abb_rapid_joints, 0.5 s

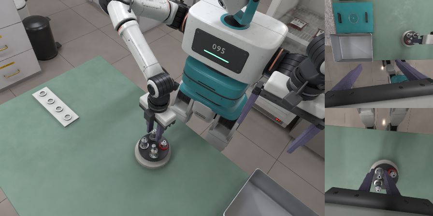R joints 118 15 -121 100 -65 65 83, 423 -47 79, 0 0 -100, 19 98 0, 36. L joints 138 51 -101 101 125 -110 53, 372 260 333, 0 0 -100, 0 -100 0, 128. Torso joints 379. Base. Camera 830 198 824, -55 -31 -78, -59 80 10
T_ROB_R: MoveAbsJ [118.1,14.7,-120.8,100.3,-64.7,65.1,83.1], vmax, fine, tool0;
T_ROB_R: g_MoveTo 36.4;
T_ROB_L: MoveAbsJ [138.4,51.4,-101.4,100.8,125.3,-110.2,52.9], vmax, fine, tool0;
T_ROB_L: g_MoveTo 128.0;
Set_torso [378.9];
Set_base [0.0,0.0,0.0];

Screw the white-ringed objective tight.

T_ROB_R: MoveAbsJ [112.7,17.4,-113.8,100.5,-70.8,71.0,23.2], vmax, fine, tool0;
T_ROB_L: MoveAbsJ [138.5,51.2,-101.3,100.5,125.3,-110.4,52.8], vmax, fine, tool0;
Set_torso [377.5];
Set_base [-0.2,0.0,0.0];
